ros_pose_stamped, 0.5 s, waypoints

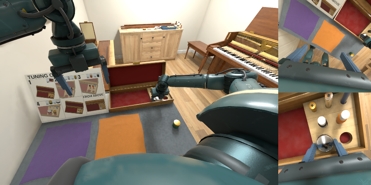R 484 -408 37, 27 -9 -96, -32 -95 0, 57. L 415 -28 371, 0 0 -100, 0 -100 0, 110. Base. Camera 100 -41 594, 63 -36 -69, -50 -87 0
right_pose: {position: {x: 0.4836, y: -0.4084, z: 0.0374}, orientation: {x: 0.977, y: -0.158, z: 0.140, w: 0.024}}
right_gripper: {position: 0.0569}
left_pose: {position: {x: 0.4154, y: -0.0279, z: 0.3712}, orientation: {x: 1.000, y: 0.000, z: 0.000, w: 0.000}}
left_gripper: {position: 0.1100}
base: {forward: 0.0000, left: 0.0000, turn_left: 0.000}

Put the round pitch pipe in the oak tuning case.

right_pose: {position: {x: 0.4761, y: -0.4079, z: 0.0775}, orientation: {x: 0.977, y: -0.158, z: 0.139, w: 0.025}}
left_pose: {position: {x: 0.4157, y: -0.0280, z: 0.3712}, orientation: {x: 1.000, y: 0.000, z: 0.000, w: 0.000}}
base: {forward: -0.0002, left: -0.0001, turn_left: 0.000}
